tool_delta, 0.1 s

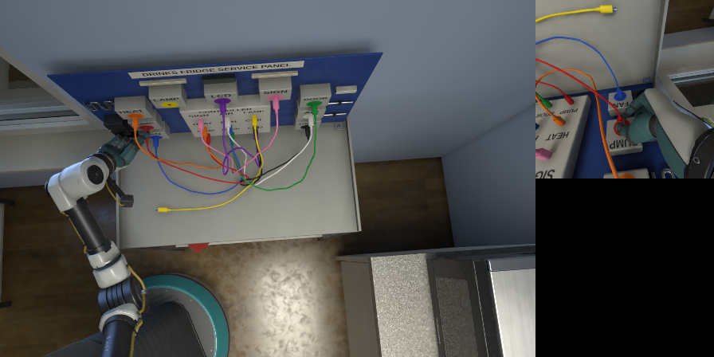R -322 1087 306, 57 26 78, -38 92 -3, 0, tips 18 38 124, 16 59 126, 7 45 62, -10 43 55, -22 42 51. Base. Camera 1270, 0 98 18, 100 0 0

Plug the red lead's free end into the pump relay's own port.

R494496505501499501501t501525489i506472487m500500500r500500500l500500500 B500500500
